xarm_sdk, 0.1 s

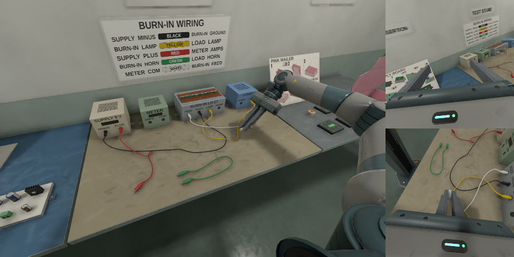R 558 -463 82, -7 68 -73, 99 11 0, 12. L 442 519 328, 91 -40 -7, -41 -90 -11, 128. Base. Head -22 40. Camera 132 -32 542, 71 -28 -65, -37 -93 0
right.set_servo_cartesian([558.3, -463.4, 81.7, -179.8, -42.9, 95.9])
right.set_gripper_position(78)
left.set_servo_cartesian([442.0, 518.9, 327.5, -121.9, -82.2, -82.3])
left.set_gripper_position(850)
base.move(0.0, 0.0, 0.0)
head.move(-21.8, 40.1)

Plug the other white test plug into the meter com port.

right.set_servo_cartesian([578.3, -418.4, 89.7, -180.0, -43.4, 83.4])
right.set_gripper_position(0)
left.set_servo_cartesian([442.1, 518.7, 327.6, -121.5, -82.3, -82.7])
